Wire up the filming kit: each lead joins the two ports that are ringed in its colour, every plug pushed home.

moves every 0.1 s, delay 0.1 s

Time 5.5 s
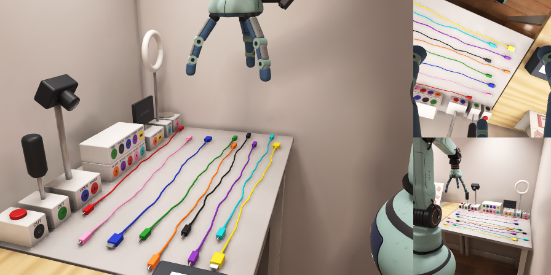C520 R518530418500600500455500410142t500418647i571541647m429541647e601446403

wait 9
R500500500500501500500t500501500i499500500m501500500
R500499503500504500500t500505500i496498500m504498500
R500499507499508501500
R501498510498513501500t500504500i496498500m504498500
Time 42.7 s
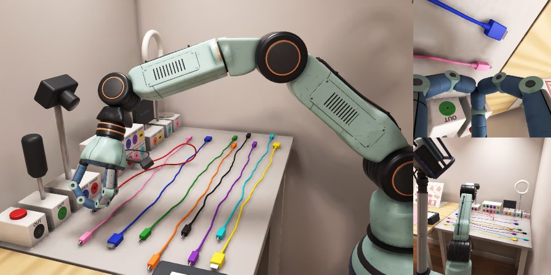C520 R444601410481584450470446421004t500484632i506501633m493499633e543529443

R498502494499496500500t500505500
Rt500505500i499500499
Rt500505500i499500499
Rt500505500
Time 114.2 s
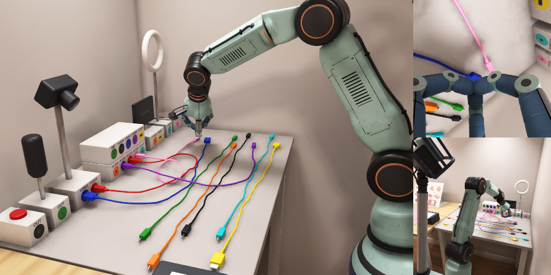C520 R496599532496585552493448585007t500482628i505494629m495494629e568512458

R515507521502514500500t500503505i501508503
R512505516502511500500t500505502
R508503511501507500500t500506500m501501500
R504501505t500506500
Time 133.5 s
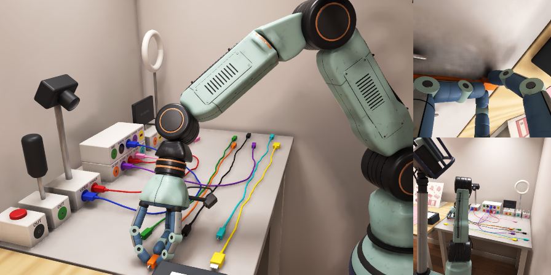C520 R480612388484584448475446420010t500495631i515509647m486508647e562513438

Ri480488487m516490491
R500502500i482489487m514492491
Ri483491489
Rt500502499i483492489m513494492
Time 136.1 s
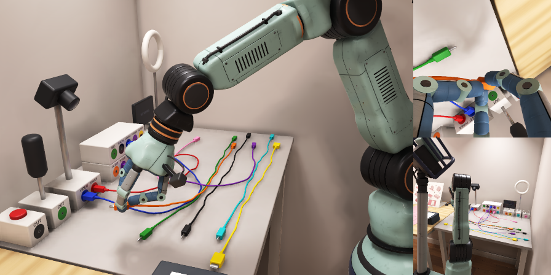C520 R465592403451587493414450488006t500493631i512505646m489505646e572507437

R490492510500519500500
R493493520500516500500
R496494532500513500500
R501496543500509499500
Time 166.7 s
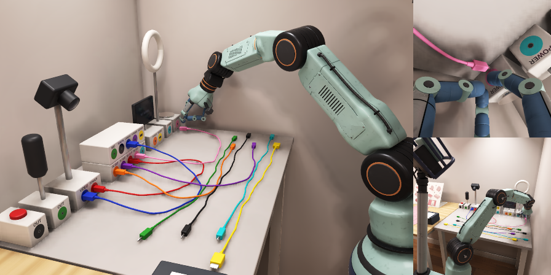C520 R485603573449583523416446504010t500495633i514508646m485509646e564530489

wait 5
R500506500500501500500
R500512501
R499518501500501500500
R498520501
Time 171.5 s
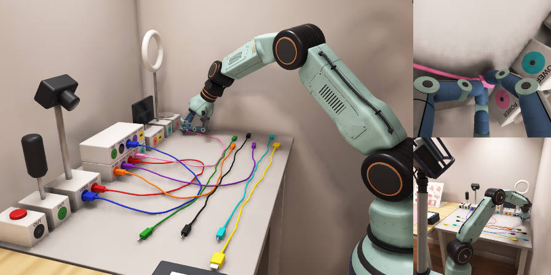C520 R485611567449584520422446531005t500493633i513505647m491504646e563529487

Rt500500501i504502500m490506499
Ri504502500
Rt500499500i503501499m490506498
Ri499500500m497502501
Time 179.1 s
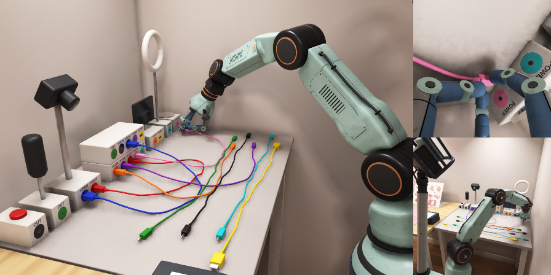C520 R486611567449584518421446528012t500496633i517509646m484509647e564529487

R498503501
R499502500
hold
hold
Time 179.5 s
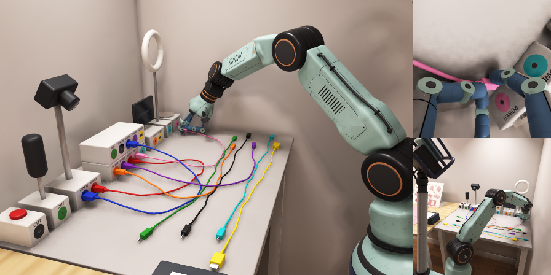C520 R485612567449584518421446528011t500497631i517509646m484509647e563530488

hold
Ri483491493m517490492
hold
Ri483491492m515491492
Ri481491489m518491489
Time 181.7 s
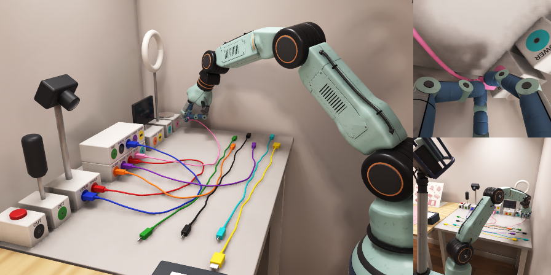C520 R487602573460586532413453517003t500495633i512504645m489503645e563528485

R497511499499503496500
R496509500499503496500
R496507500499502497500
R495505501
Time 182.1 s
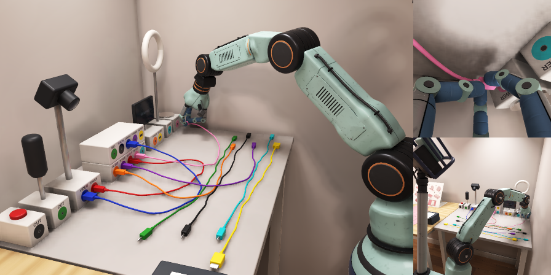C520 R485606573467589532412459522003t500495633i512504645m489503645e560531486

R495502501500501499500
R495500501
R495500501500500500500
R495499502
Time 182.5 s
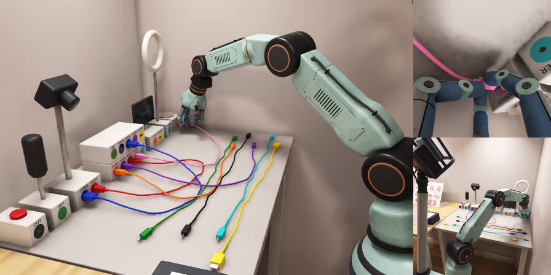C520 R483607573468589533411460523003t500495633i512504645m489503645e558534487

R495499502
R494499502
hold
Ri481495490
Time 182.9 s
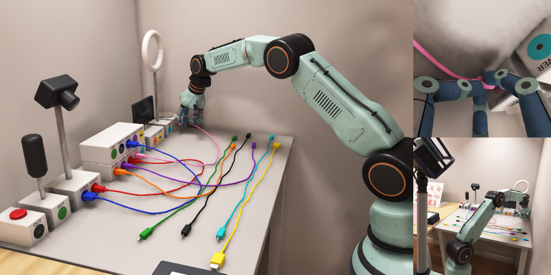C520 R483606573468589532411460523004t500493633i512503645m490502645e558535488

R496501502
hold
R496501502m517495490
R495501502
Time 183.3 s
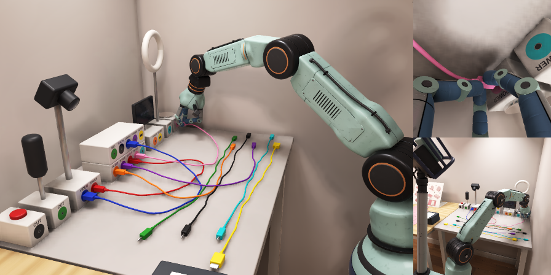C520 R482606573468589532411460523004t500493633i512502646m490502645e558535488

R493501503
R492501503
R492501503
hold
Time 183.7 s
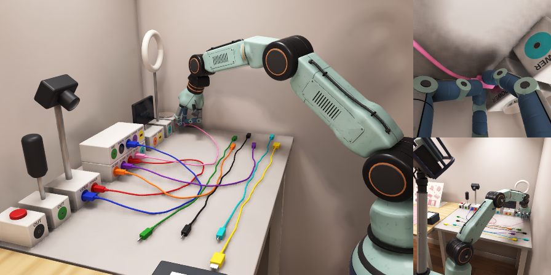C520 R481606574469589532411460523005t500492633i512501646m490501645e557536489

R493501503
hold
hold
R495500502
R494499502
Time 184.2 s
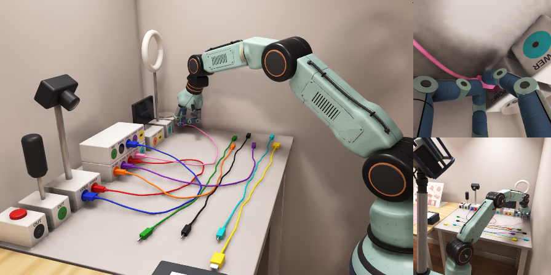C520 R481607574469589532411460523005t500492633i512501646m490501645e556537489

hold
hold
R497500501
R499501501
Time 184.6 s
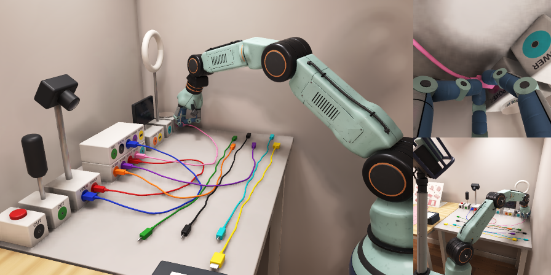C520 R481606574469589532411461523005t500491634i512501646m490501645e556537489

R501501500
R502501499
hold
R501500500
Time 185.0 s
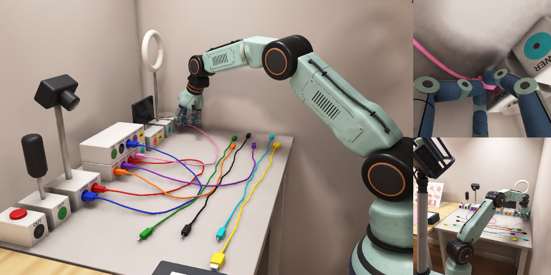C520 R481607574468589533411460523004t500493633i512503646m490502645e557536488

hold
Ri481494489
Rt500499500i501501498m499502498
Rt500499500i510506499m490506499
Rt500499500
Ri511506499m489506499
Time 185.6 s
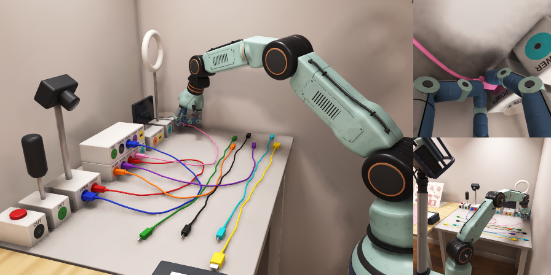C520 R481607574468589533411460523011t500493633i517506645m485505644e557536488

Rt500501500i501502501m498502501
Rt500501500i495500501m503500502
Ri493499502m505499503
Rm505500502
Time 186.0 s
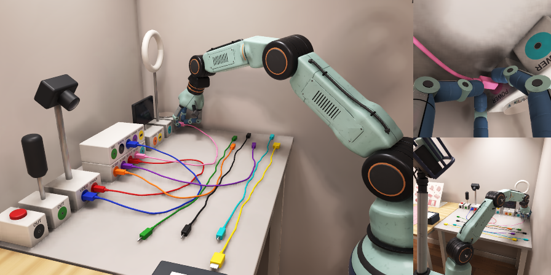C520 R481607574468589533411460523016t500494633i519509646m481509645e557536488

Ri497500501
Ri498500500
hold
hold
R505493498
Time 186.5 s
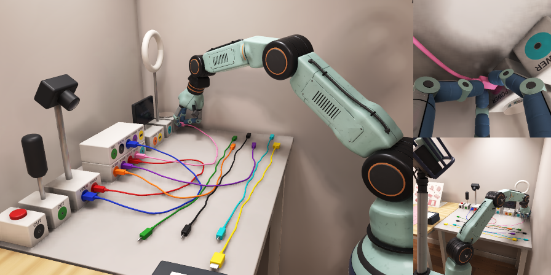C520 R481607574468589533411460523012t500494633i515509647m485509647e557536488

R510486497
R513483496
R511485496
R507491498
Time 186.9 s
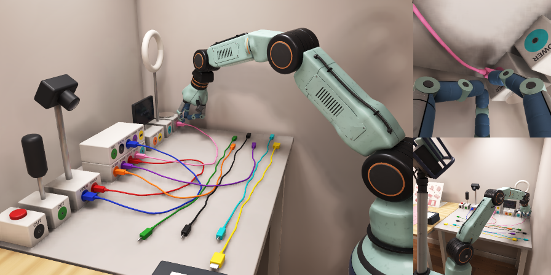C520 R485601572468589533411460523011t500494633i515509647m485509647e560532486

hold
R500500500
hold
Rt500487504i489494488m511494488
R503499498500503501500t500471504i488493486m511493486
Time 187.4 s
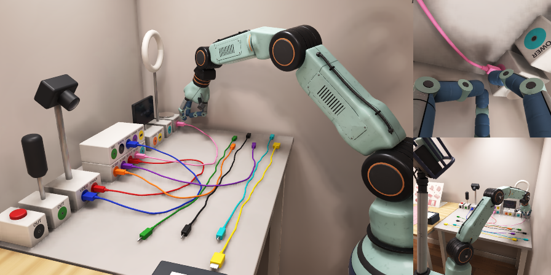C520 R487600572468589533411460523011t500494633i515509647m485509647e561530485

R507499496499507501500t500473502m509495488
R510498493499510501500t500484499
R512499491499513502500
R513498490499515503500t500500497
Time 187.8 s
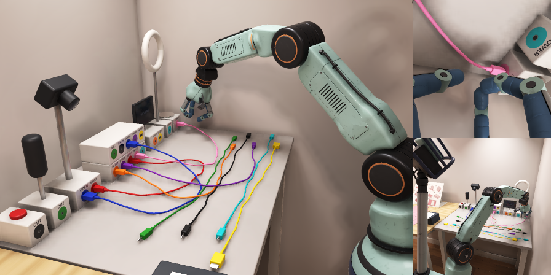C520 R489599570470589535414459531016t500466637i506502635m493503635e562527483

R514498490499515502500t500504496
R514498490499515502500t500506497
R514498490499515502500
R514498490499515502500
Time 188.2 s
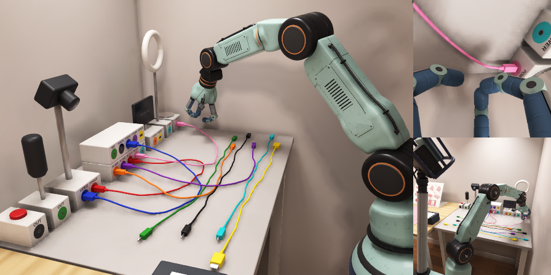C520 R495599566474588540425456550014t500469633i506502634m493503634e565521477

R514499490499515502500
R514499490500514503500
R514499490500515503500t500498501
R514500490500515502500t500502500i490496492m510495492
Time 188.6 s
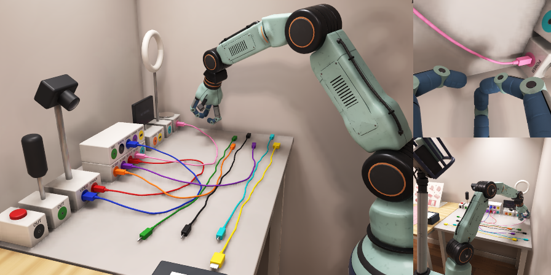C520 R501598562480588544440454565012t500471633i506502634m493503634e568517472

R513501491500515502500t500501500i497500498m503499498
R513500490500515502500t500501500
R514500490500515503500m503501499
R514500490500515503500
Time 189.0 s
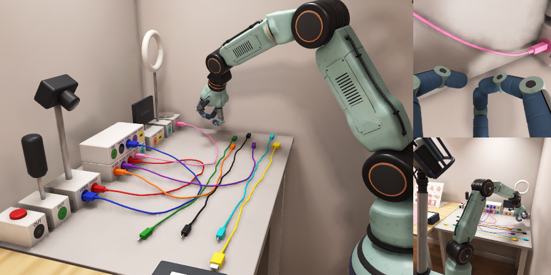C520 R508598558487587548458452577011t500472633i506501634m493502634e570514467

R514500491501515502500
R514502491501515502500
R513503490501514502500t500499500i493498495m507497495
R513503490501515502500t500508496i482492484m518491484
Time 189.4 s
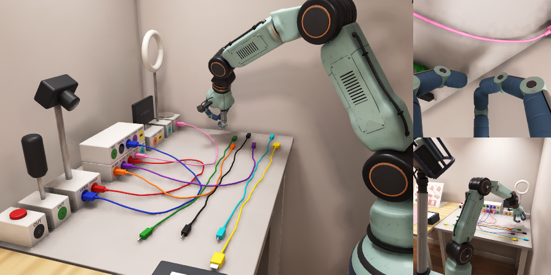C520 R514598554495586551478449583012t500472633i506502634m494502634e573511464

R514504491501515502500t500518490i474487471m526487471
R513504491501515502500t500519488i473488468m527487467
R514504490502515502500t500501504i500507502m500506502
R513504490502515502500t500503505
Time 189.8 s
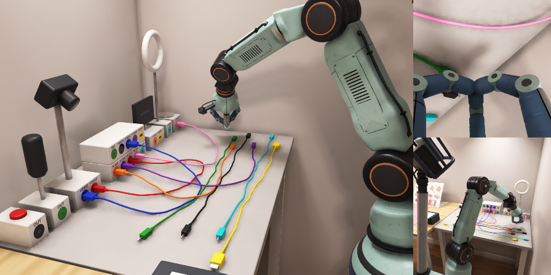C520 R520600550503585552498448585006t500482628i505494630m495494630e574510461

R513504491501514502500t500503504i501508502m499508502
R510503493501511502500t500506501i500503500m500503500
R506501495501507501500t500506500i499501500
R503500498500504500500t500505500
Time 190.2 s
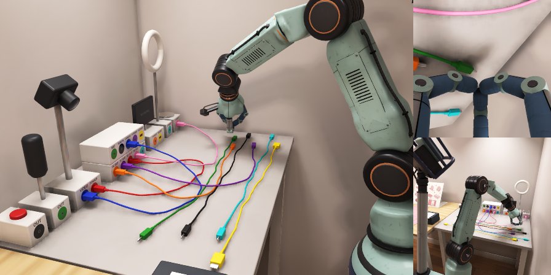C520 R526601546511584553517446582003t500486632i507502633m493502633e575509459

Rt500505500m501500500
Rt500505500m502500500
Rt500506499
Rt500503498i496498503m504498503
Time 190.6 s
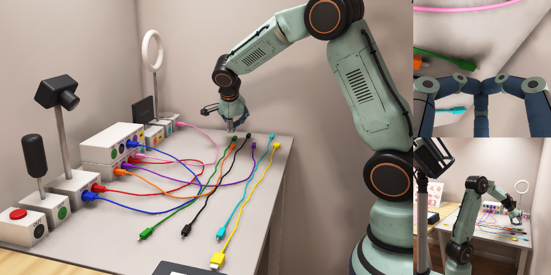C520 R527601546513584553520446582000t500491633i507503634m493503634e575509459

Ri502501506m497501506
Rt500501498i503502506m496502506
Ri506503506m494503506
Ri506503506m495503506
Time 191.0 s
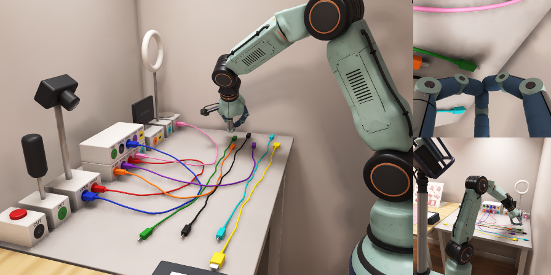C520 R527601546513584552520446582003t500493632i509505640m490505640e575509459

Ri505503505m496503505
hold
Ri501501502
hold
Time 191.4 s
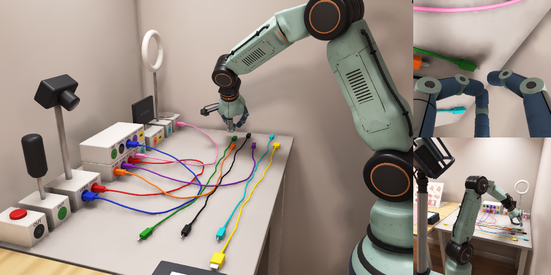C520 R527601546513584552520446582011t500493632i515508646m485508646e575509459

hold
hold
hold
R499505497500502500500
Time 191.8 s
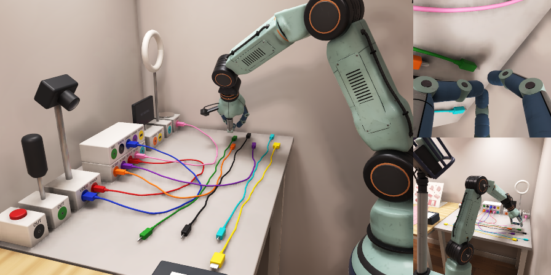C520 R527601546513584552520446582011t500493632i515508647m485508646e575509459

R498509494500504500500
R498513492500506500500
R498516492500507500500
R499518495500505500500
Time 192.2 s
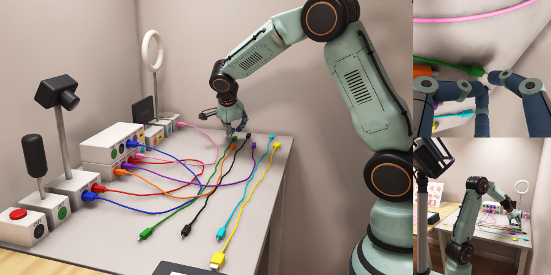C520 R526606543516584552525446580011t500493632i515508647m485508646e573510460

R500517499
R501512501500501500500
R501507502
hold
